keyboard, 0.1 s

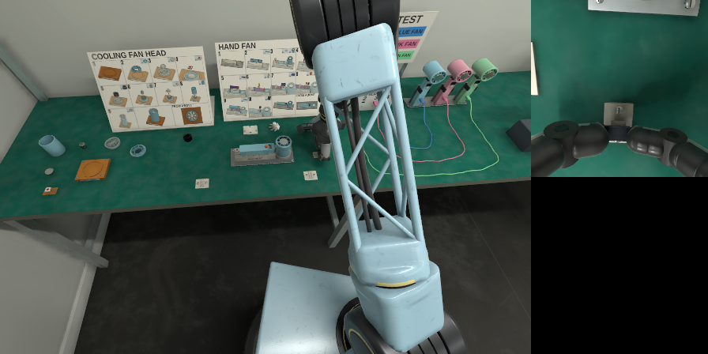R 208 775 630, 0 100 0, -9 0 100, 14, tips 0 -21 158, 30 113 167, 0 16 160, -30 111 167. Camera 796, 0 83 55, 100 0 0

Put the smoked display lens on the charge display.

> a1 r9 i2 x14
